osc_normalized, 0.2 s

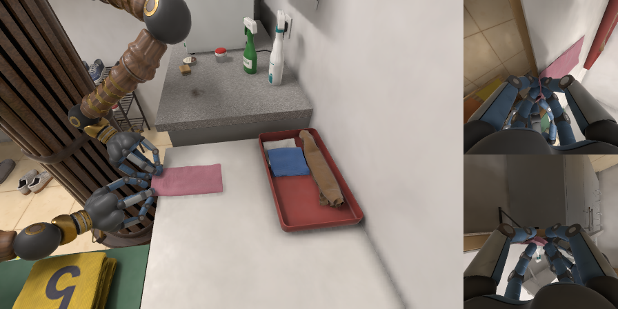R 402 -184 818, 26 86 -44, -53 51 68, 33, tips 0 -26 179, 26 0 179, 0 26 179, -26 0 179. L 398 -105 835, 74 -5 -67, 41 82 41, 3, tips 0 12 178, 14 -3 178, 2 -11 177, -10 2 177. Base. Camera 834 -444 1419, -26 62 -74, 94 33 -5

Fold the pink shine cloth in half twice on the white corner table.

[0.022, 0.048, 0.005, 0.000, 0.000, 0.000, 0.66, 0.000, 0.000, 0.000, 0.000, 0.000, 0.000, 0.000, 0.000, 0.000, 0.000, 0.000, 0.000, 0.000, 0.000, 0.000, 0.000, 0.000, 0.000, 1.00, 0.000, 0.000, 0.000, 0.000, 0.000, 0.000, 0.000, 0.000, 0.000, 0.000, 0.000, 0.000, 0.000, 0.000, 0.000]
